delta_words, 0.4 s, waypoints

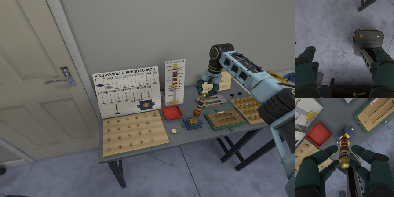R 302 475 521, 0 100 0, 87 0 -48, 26, tips 19 -21 131, 19 21 131, -19 18 133, -19 -19 133. L -402 514 36, 0 100 0, 98 0 21, 112, tips 19 66 131, 19 -66 131, -19 -66 131, -19 66 131. Base. Head -12 45. Camera 1523, 0 71 71, 100 0 0

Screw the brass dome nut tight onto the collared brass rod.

R right 5 down 1 near 4 cw 20 close 1t500500500i500500500m500491497r500509497 L right 0 tipaway 0 B500500500
